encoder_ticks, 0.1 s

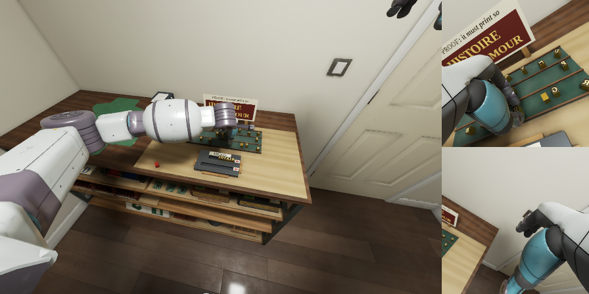R joints 113 56 -55 108 -102 105 -134, 630 -288 584, 0 0 -100, 100 0 0, 119, tips 21 -14 152, 30 130 154, 6 130 155. L joints 83 40 -83 111 35 -79 78, 704 79 84, 2 -1 -100, -100 -8 -2, 2, tips 21 -41 152, 24 -73 155, 9 -55 79. Torso joints 531. Base. Head 12 47. Camera 153 17 626, 66 14 -74, 20 -98 0
3339,2688,1426,3280,892,3238,519,119,21,-14,152,30,130,154,6,130,155,2996,2507,1104,3306,2447,1150,2940,2,21,-41,152,24,-73,155,9,-55,79,531,0,0,2048,2181,2587

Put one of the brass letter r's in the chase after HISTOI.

3339,2688,1425,3279,891,3239,519,119,21,-14,152,30,130,154,6,130,155,2983,2570,1101,3389,2451,1146,2940,0,22,-51,150,25,-64,151,9,-55,79,531,0,0,2048,2181,2586
